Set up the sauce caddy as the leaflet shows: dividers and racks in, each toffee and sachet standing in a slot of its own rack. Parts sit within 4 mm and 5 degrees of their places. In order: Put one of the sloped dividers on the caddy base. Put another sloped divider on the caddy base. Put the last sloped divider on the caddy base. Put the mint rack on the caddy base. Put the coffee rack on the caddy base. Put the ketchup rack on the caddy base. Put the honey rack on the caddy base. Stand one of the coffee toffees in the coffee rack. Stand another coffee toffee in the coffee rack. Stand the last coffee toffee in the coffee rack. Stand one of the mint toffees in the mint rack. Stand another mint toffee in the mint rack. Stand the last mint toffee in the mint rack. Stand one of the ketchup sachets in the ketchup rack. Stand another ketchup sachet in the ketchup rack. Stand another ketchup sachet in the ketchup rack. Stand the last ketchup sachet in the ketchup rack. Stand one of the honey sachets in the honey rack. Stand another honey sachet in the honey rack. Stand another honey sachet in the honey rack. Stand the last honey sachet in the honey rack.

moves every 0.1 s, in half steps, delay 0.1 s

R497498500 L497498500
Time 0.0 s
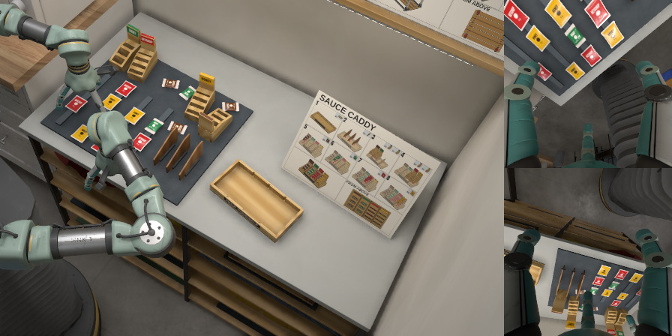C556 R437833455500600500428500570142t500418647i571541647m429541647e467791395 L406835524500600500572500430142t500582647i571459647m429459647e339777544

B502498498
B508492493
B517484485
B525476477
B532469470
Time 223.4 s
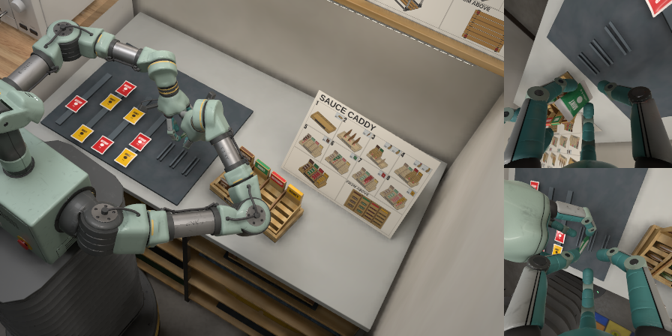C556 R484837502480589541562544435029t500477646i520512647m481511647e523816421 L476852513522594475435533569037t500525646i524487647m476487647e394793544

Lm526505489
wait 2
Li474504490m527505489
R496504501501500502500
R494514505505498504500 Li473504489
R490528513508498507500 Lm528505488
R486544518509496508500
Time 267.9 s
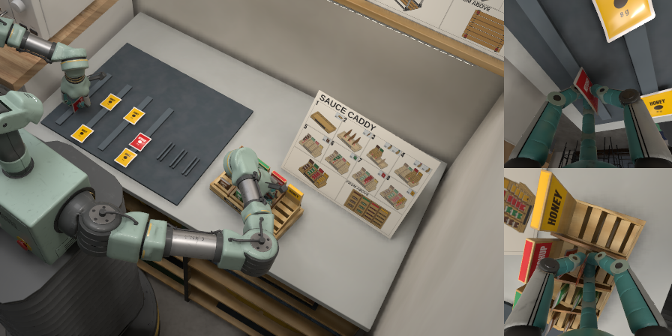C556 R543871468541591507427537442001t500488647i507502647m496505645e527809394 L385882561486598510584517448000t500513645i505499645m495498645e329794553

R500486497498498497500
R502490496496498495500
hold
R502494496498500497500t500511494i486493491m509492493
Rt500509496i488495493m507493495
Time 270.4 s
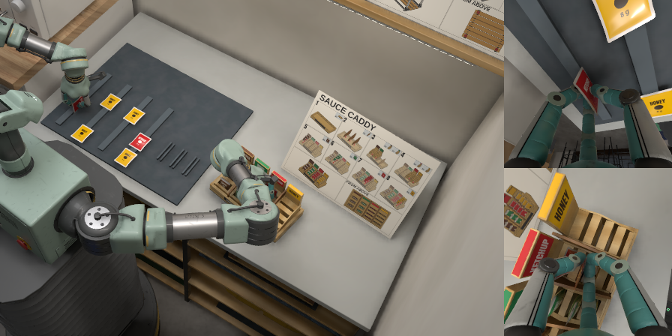C556 R543872468556582492434539436001t500488647i506502647m496505645e527799409 L385882561486599510584517448000t500513645i505499645m495498645e329794553

hold
hold
R500496500t500507497i491496495m506495496
R500494500t500502499i497499498m502498499e499494508
R500492500t500499500i501500500m499500500e499488511
R499492498t500498500i502501500m498501500e499486511
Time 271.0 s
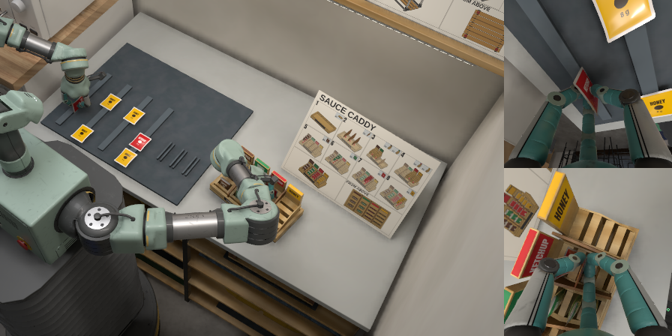C556 R543872468556582492434539436002t500488647i507502647m496506645e527798409 L385882561486599510584517448000t500513645i505499645m495498645e329794553

R498492497t500497500i502502500m497501500e499488508
R496492498t500496500i503502500m496502500
Rt500496499i506504499m493502500
Rt500499500i505504500m494501501
Rt500501500
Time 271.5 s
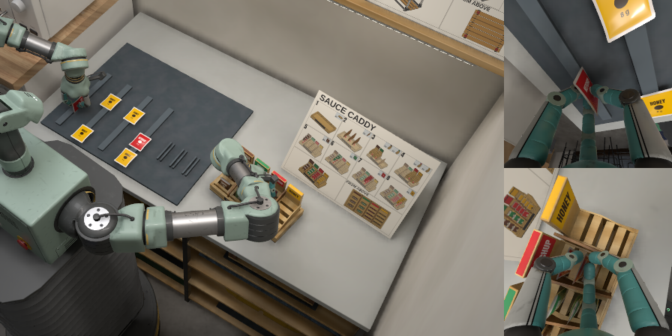C556 R543871468556582492434539436013t500482647i512505647m490508645e527796410 L385882561486599510584517448000t500513645i505499645m495498645e329794553

Rt500502500i501502500
hold
Rm499500500
hold
R499494498 L497496500
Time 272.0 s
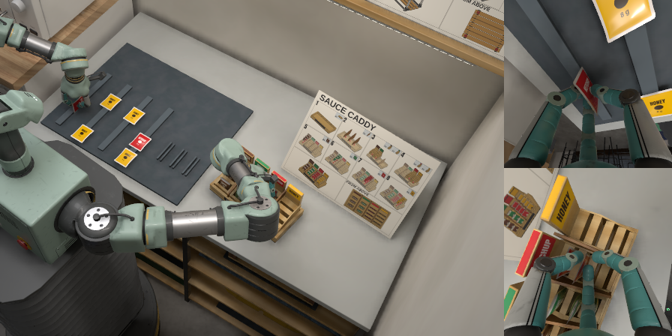C556 R543871468556582492434539436015t500484647i514508646m487508646e527796410 L385882561486599510584517448000t500513645i505499645m495498645e329794553

R499474498 L497488500
R497450500t500498500i502501500m497501500 L499474498
R486430505503496508500 L508454494499506498500
R471426515508492517500 L525438486498514494500
R444434533518482537500 L560434469496536488500
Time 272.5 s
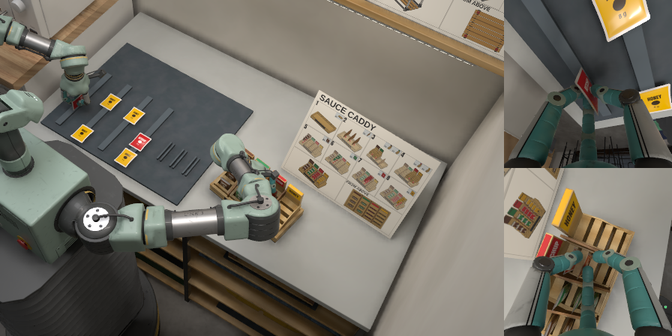C556 R541863469554584494433538436020t500482647i515509646m484509646e528791408 L386877561487599509582516446000t500513645i505499645m495498645e328792553

R418448548529472554500 L597438453494556482500
R399456563537464565500 L627446439494572476500
R387462570543460573500 L644450431495582474500
R382462573548458574500 L652452428498586471500
R381462575550458575500 L653452427502588470500
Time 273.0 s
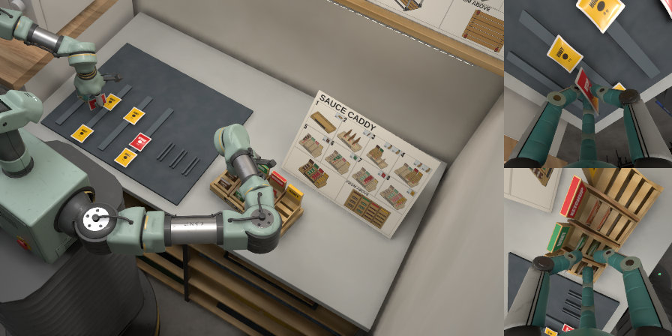C556 R522855482515596523435527429020t500482647i516509646m484509646e528794400 L409867550505600508552504415000t500513645i505499645m495498645e339787555

R381462575552458574500 L655452426507588467500
R379464576552460574500 L654454424511588466500
R379466576555460574500 L652454425514588466500
R379468576556462573500e492578519 L652454425520586467500
R382470576558464572500e488588530 L653454427524584466500
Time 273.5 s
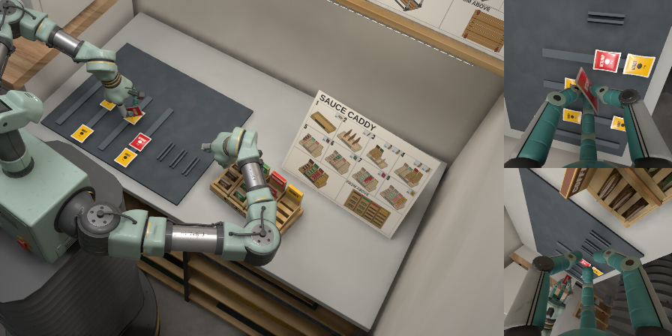C556 R497849498461577550445524420020t500482647i516509646m484509646e527805398 L440858535530595504496506400000t500513645i505499645m495498645e357786555

R388472574556468566500 L649454428527580466500
R412478560546476553500 L631460437527570469500
R436484542535484539500 L604466448523556474500
R463490524 L566478467515536483500
R479492512511496511500 L534486481509520488500
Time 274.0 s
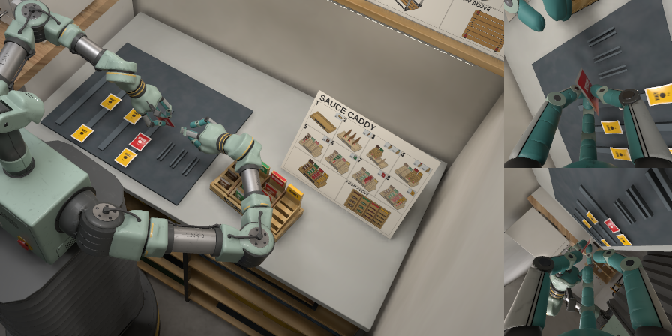C556 R481844509432543559449530419020t500482647i516509646m484509646e525820404 L465851523548588501456525414000t500513645i505499645m495498645e374785551

L511492491504508495500
hold
hold
L497498500
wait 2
R496498498
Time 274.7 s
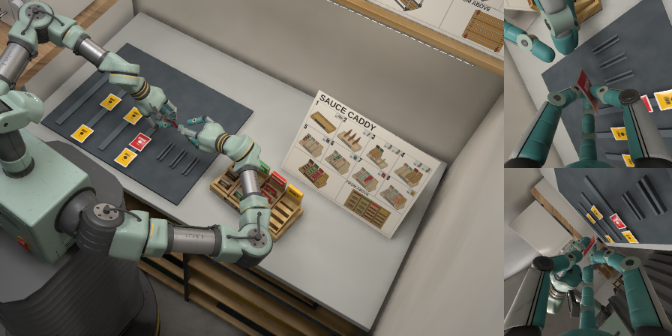C556 R480844510431540560449531420020t500482647i516509646m484509646e524821404 L466850522550587501454528416000t500513645i505499645m495498645e375785551

hold
L493498501
hold
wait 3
R491508502498502504500
R485518504495506506500
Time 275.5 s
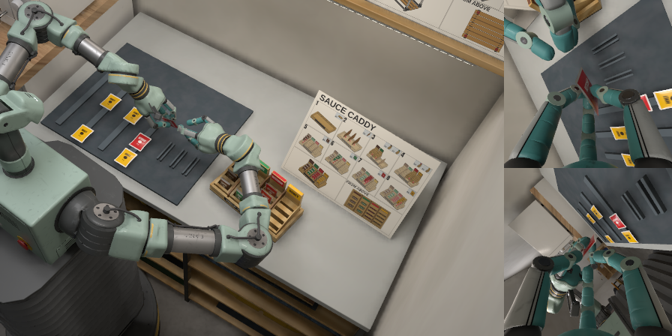C556 R480844510431540560449531420020t500482647i516509646m484509646e524821404 L466851522550587501454528416000t500513645i505499645m495498645e374785551

R474530512495508509500
R465536520495508509500
R460532526495506506500
R462524527t500505500i497498500m503498500
R472514519i496498500m504498500
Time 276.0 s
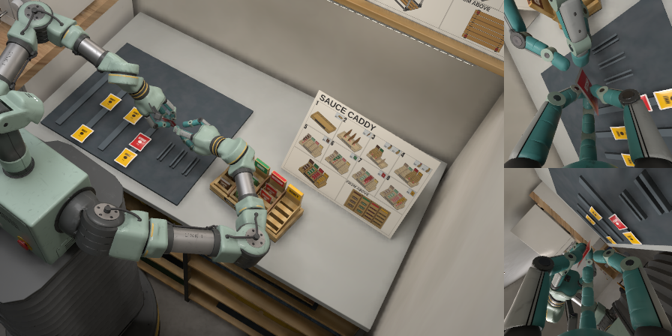C556 R475849513431539561444525421020t500482647i516509646m484509646e523826407 L466850522550587501454528416000t500513645i505499645m495498645e374785551

Rt500506500i496498500m504498500
Rt500506500i496498500m504498500
Rt500505500i496498500m504498500
Rt500501500i496497500m504498500
Ri495497500m504497500
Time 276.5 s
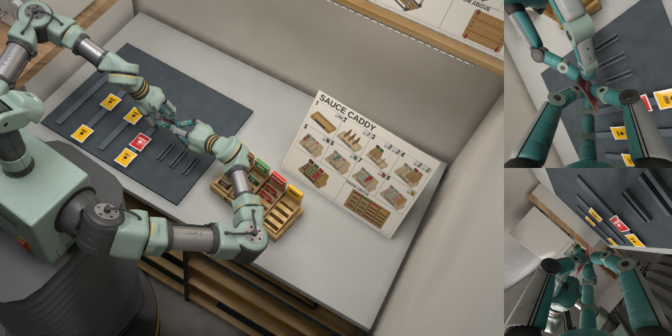C556 R473851515431539561443524421007t500490647i510506647m489506647e522826409 L466851522550587501454528416000t500513645i505499645m495498645e374785551

Ri500499500m505497500
hold
Rt500503499i498499499m502499499
Rt500507497i491495496m506496496
Rt500511494i486492492m511493492
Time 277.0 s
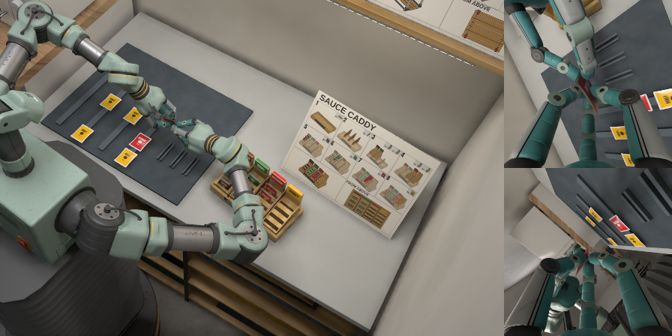C556 R473851515431539561443524421004t500489647i508505647m493505647e522826409 L466850522550587501454528416000t500513645i505499645m495498645e374785551

Rt500513493i484490490m515491490 Lt500484491i479511484m520511484
R497496500t500513493m514491490 L497496500t500494498i492504496m507504496
R497492500 L497492500t500501500i501500500m499500500
R497490500 L497490500t500502500i502499500m498499500
R497488500 L497488500t500503499i503499499m498499499
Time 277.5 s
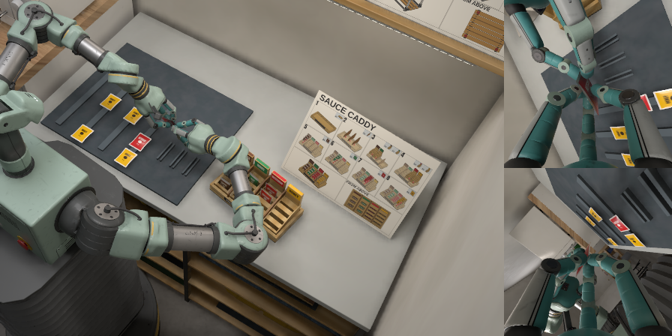C556 R473851515431539561443524421000t500490647i506504646m494504646e522826409 L466850522550587501454528416003t500515646i506498646m493497646e374784551

L492484499t500503499i503498499m497499499
R500494497 L483476501
R505496494 L466456501t500501500i502499500m498499500
R511496491 L452438504t500498500
R514486489 L444426503500498500500t500496500
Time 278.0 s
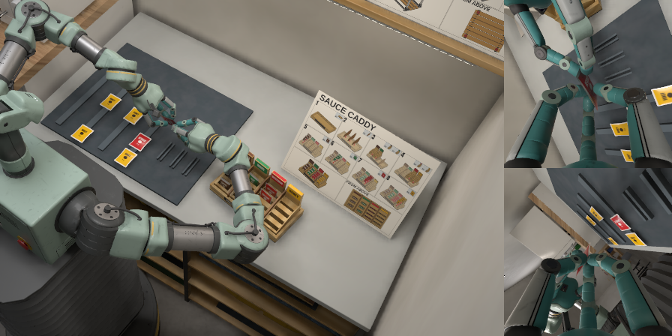C556 R473850515431539561444524421000t500490647i506504646m494504646e522826408 L463846523550587501454528416010t500518645i509496645m490495646e370781552

R517474489 L441426502497494502500t500501501i508495501m493496501
R524460482494502495500 L446456502487476510500t500512501i515490501m485491501
R536452472485502487500 L450494504476456518500t500522501i522486501m479487501
R566456449470506470500 L454540505467430526500t500520501i518489501m482489501
R595468427454508457500 L456572509462410532500t500512500
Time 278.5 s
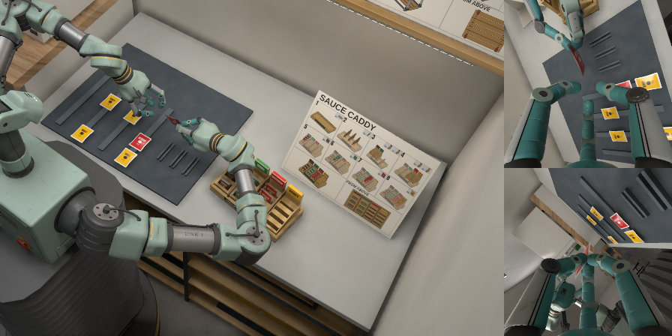C556 R478845511433544560444523421000t500490647i506504646m494504646e525818405 L453837524545589501465519408043t500531647i525486646m475486647e363776552

R619478408443512446500 L456594509463396537500i506497500e538538501
R628486398438514439500 L456602509467390539500
R635488393437518435500 L456604509472386539500
R635490393436518433500 L457604510479386539500
R635490393437520432500 L457604510487386538500
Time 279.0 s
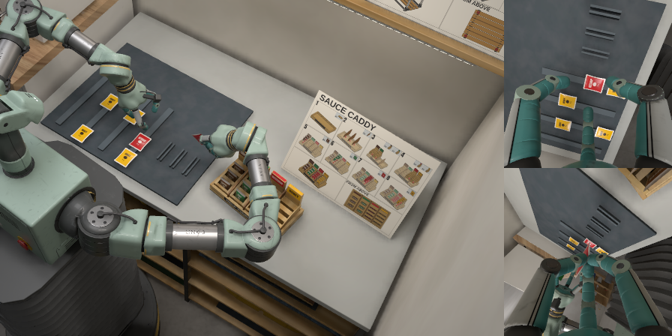C556 R502843493461582541443513419000t500490647i506504646m494504646e528796398 L444856526520598502532496405061t500539647i534481647m467481647e370784552

R634492396437520432500 L459600509493390536500
R634494396439520431500 L466580509498408530500
R628502401443520433500 L474558505500432523500
R603522418452516444500 L484532502503460513500
R576548438465512459500
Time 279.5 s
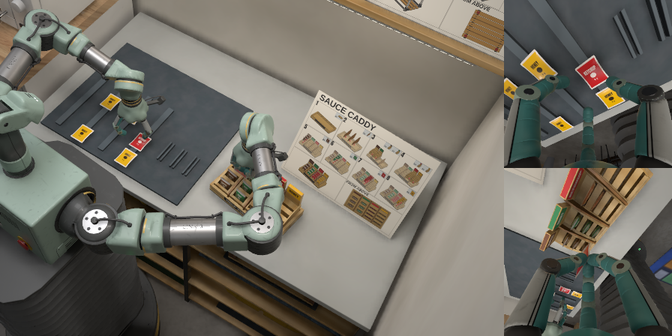C556 R529843471504600505437507423000t500490647i506504646m494504646e527784398 L437873528496600503582505443061t500539647i534481647m467481647e377793551

R545576463478506474500
R521590481e503532518
R507578492e503530513
R498554497
R496528498
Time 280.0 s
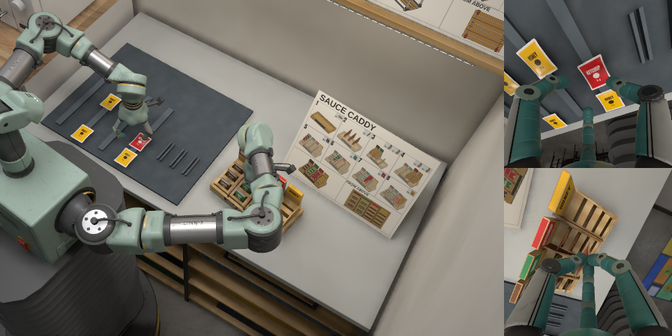C556 R538857465518598492435506425000t500490647i506504646m494504646e528788400 L437874528494600504585507447061t500539647i534481647m467481647e378794551

hold
hold
hold
hold
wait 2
R496496501
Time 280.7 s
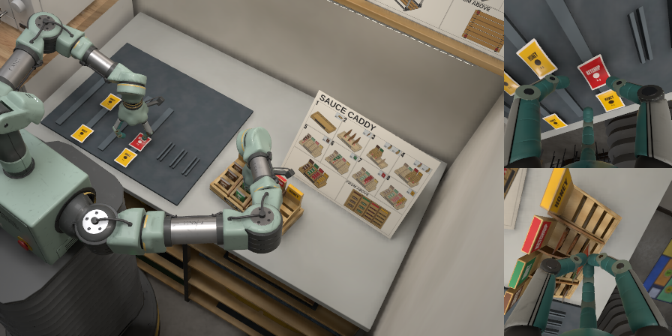C556 R537860465519598492435506425000t500490647i506504646m494504646e528789400 L437874528494600504585507447061t500539647i534481647m467481647e378794551

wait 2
R496496501498502497500 L494508499
R496498501494502492500 L494520499
R494502502491504492500 L492538499498500501500
R495506504490504490500 L489550499
R498514504 L490550497
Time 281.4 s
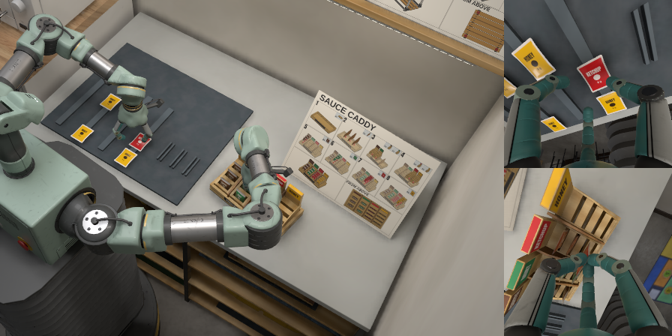C556 R537861465522597488434506425000t500490647i506504646m494504646e528788403 L436879528494600503585507447061t500539647i534481647m467481647e378797551

R499522506 L493540498
R496522505 L496526498
R494516505501500502500 L499514498t500496500i496502500m505502500
R497512500507500509500 L500506497t500495500
R504512492518500517500 L504502495501500502500t500501500i492504500m505503499
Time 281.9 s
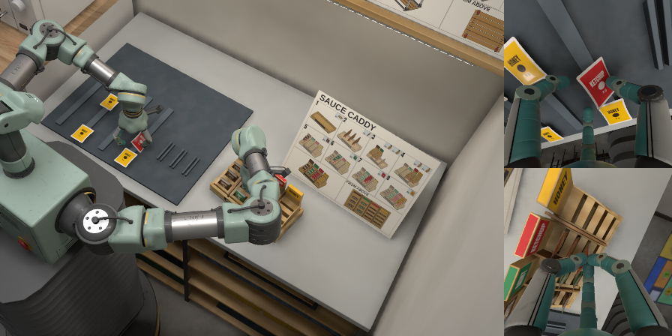C556 R537865466522597487433505426000t500490647i506504646m494504646e528790405 L436884528494600503584507447056t500537647i532482647m470482647e378801551

R509516485528502516500 L505502494t500501500i496502500m505503500
R509518483535504509500 L508500491502500503500t500502500i493504500m508505500
R505520484538508491500 L513498490505500506500t500499500m505503500
R499522486540512477500 L514494489509500511500t500493499i493504498m506504498
R493524488540514467500 L516490488508500514500t500490498i492504497m507504496
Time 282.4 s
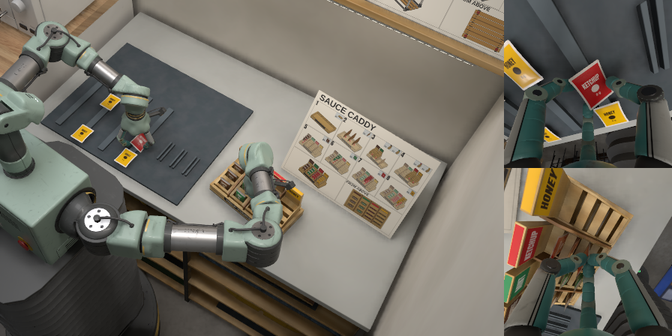C556 R538869464521598507431519430000t500490647i506504646m495505646e528796391 L438884526491599505584511447043t500536646i523487646m478487647e383800549

R493520491538514468500 L514490489508500514500t500498500i498501500m503502500
R494514495529510475500 L514490489t500493501i493504502m508504502
R494506499519506485500 L512490493t500491501i493504502
L509490493t500489500i491505500m509505500
L508492494t500495500i495503499
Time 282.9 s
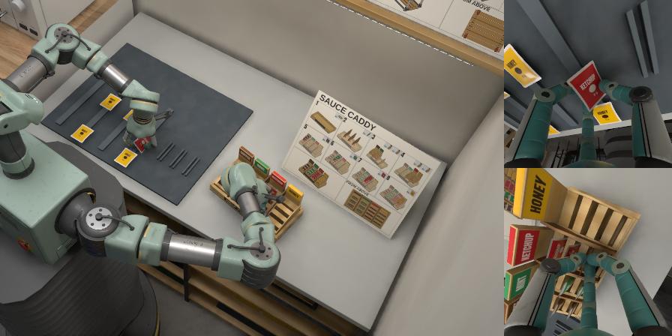C556 R538872463536591522431542440001t500489647i506503646m496506646e526800383 L441883524485598509583518448020t500523646i514492647m487492647e390798546

L505494496t500495500i495503500m506503499
Lt500496500i496502500m504503500
Lt500495500i496502500m504502500
Lt500495500i495503500m504503500
Lt500495500m504503500
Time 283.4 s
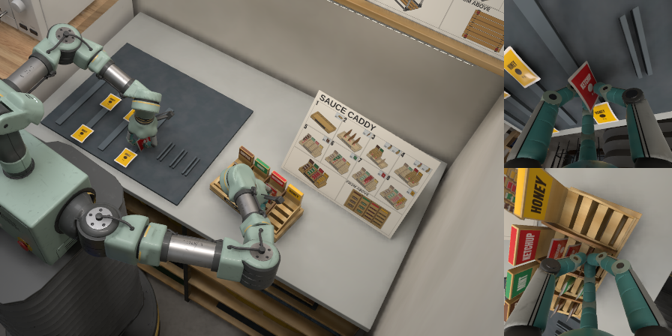C556 R538872463537590522431542441001t500489647i507503646m496506646e526800383 L442882524485598509583518448007t500517647i508495647m493496647e391798545

Lt500497500i495503500
Lt500492496i489506493m511506493
Lt500484491i479512484m521512484
Lt500478486i473515475m528516475
Lm527515476
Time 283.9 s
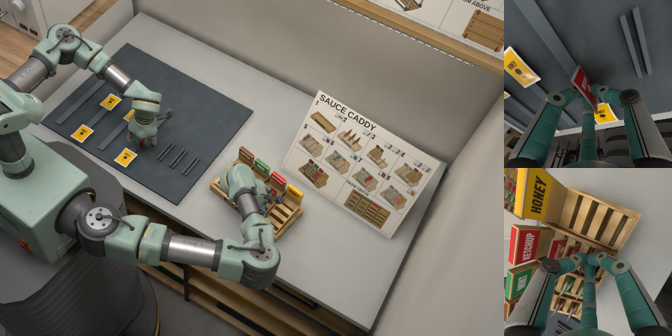C556 R538872463537590522431542441001t500489647i507503646m496506646e526800383 L442882524485598509583518448000t500513646i505498646m495498646e391798545

Lt500479487i473514477m528515476
Lt500479488
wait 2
R500500503
R501500504
hold
Rt500511495i488494493m509492494
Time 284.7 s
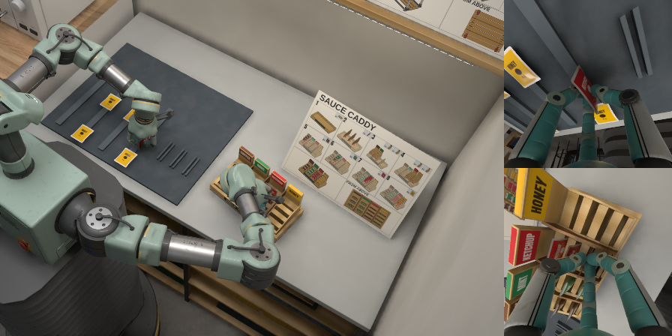C556 R538872463537590522431542441001t500489647i507503646m496506645e526800383 L442882524485598509583518448000t500513645i505498646m495498646e391798545

R500498503502500496500t500504498i496498498m503497498
R498494501505500494500t500499500i501500500m499500500
R497492500507500492500t500498500i502501500m498501500
R496492498508500494500t500497500i502502500m497501500
R496492498506500495500t500496500i503502500m496502500
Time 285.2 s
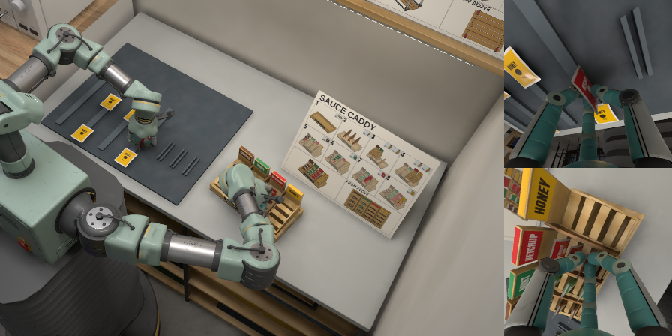C556 R539871464539589524432545442005t500486648i509504647m494507646e526801382 L442883524485598509583518448000t500513645i505498646m495498646e391798545

Rt500495499i506504500m492503500
Rt500497499m492502501
Rt500499499i504503500
Rm497500501
hold
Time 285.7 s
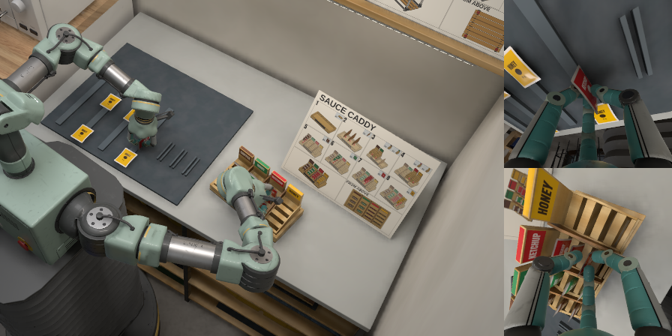C556 R539871464540588526433548443018t500482647i514508647m486509646e526801381 L442882524485598509583518448000t500513645i505498646m495498646e391798545

hold
R497472500 L497486500
R496448501i501501500m499500500 L499474498
R487426510498496507500 L505452496496506495500
R475418520496488518500 L514436489494516489500
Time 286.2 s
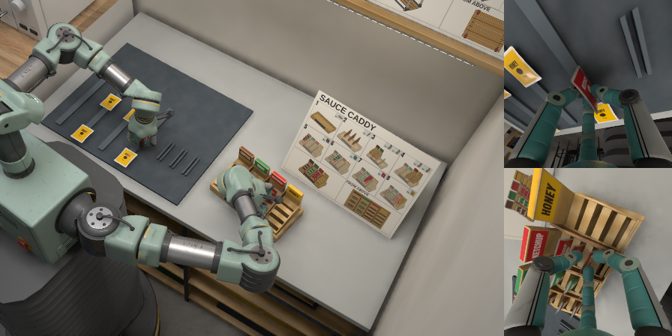C556 R538867464540588526433548443019t500482647i515509647m485509647e526799381 L442881524485598509583518448000t500513645i505498646m495498646e390796546

R452422540491476537500m499500500 L540430477486536475500
R430428559490464556500e509462554 L565432463481556462500e490484503
R412432576489454571500 L586436454478572449500
R404432585493450579500 L598438450481580439500
R397432590496448584500 L602440446487584431500
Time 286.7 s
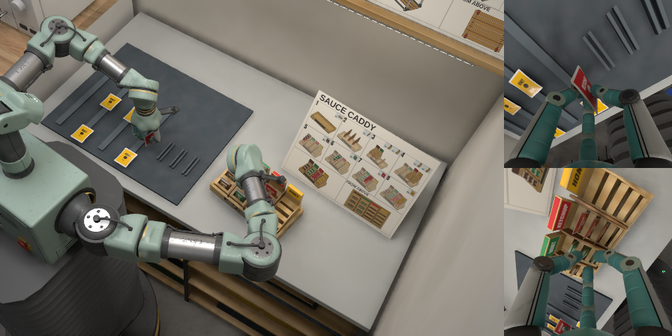C556 R529855472513596525434528430020t500482647i516509647m484509647e527793387 L451869519502600502569499428000t500513645i505498646m495498646e388792547

R396432591500448586500 L606440444494586426500
R396432591505448585500 L606442444501584423500
R401436587508452582500 L606442444507580421500
R414448572508460569500 L600446446513572422500
R435460553509470554500 L590450450515562428500
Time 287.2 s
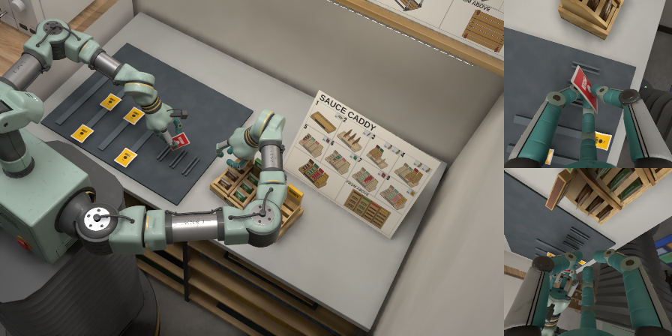C556 R509843489453586519456496411020t500482647i516509647m484509647e528793407 L473858508544588483513475404000t500513645i505498646m495498646e384798549

R459474532506482534500 L566462461513546445500
L542474475509528463500
L519484485504514479500
hold
hold
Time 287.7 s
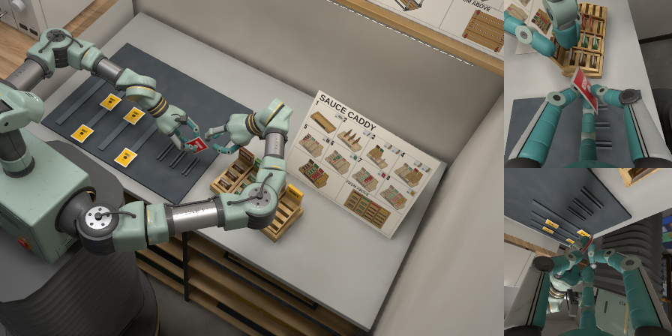C556 R500837496431571514470490405020t500482647i516509647m484509647e526796418 L487851500565570472475484404000t500513645i505498646m495498646e385805548

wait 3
R496498498
hold
R495498496
R496498498
R496498498
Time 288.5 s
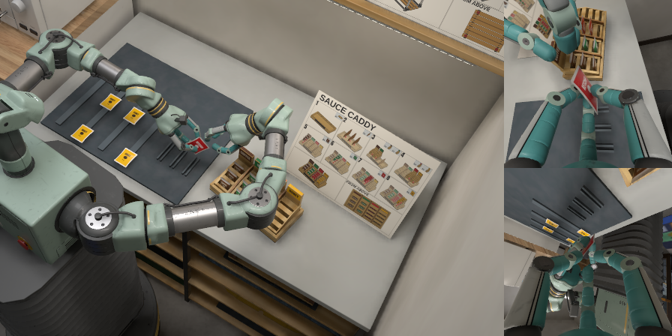C556 R500837496431571514470490405020t500482647i516509647m484509647e526796418 L487851500566569471475484405000t500513645i505498646m495498646e384806548

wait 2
R493502498494502499500
R489508499490506500500
R479520499486508501500
R470530500486508501500
R466534501
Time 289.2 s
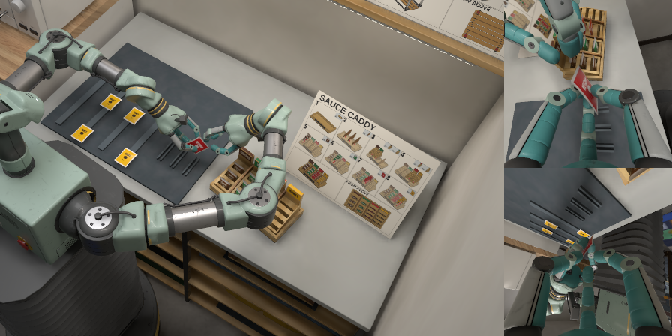C556 R499840496431572513467485407020t500482647i516509647m484509647e526797419 L487851500566569471475484404000t500513645i505498646m495498646e384806548

R467532503t500504500i496498500m504498500
R476522501t500505500i496497500m504497500
R484510499499500498500t500505500i495497500m505497500
R492502499t500505500i495497500m505497500
Rt500505500i495497500m505497500
